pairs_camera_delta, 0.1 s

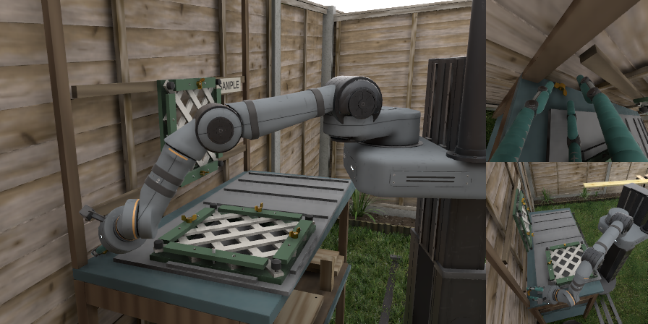R -353 204 1062, -51 31 81, -31 -94 16, 58. Base. Camera 476, -1 -97 -22

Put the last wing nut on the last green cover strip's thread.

position x=-3 y=+1 z=+4 rotation rx=+0.0 ry=-0.1 rz=+0.0 | base forward=+0 left=+0 turn_left=+0.0
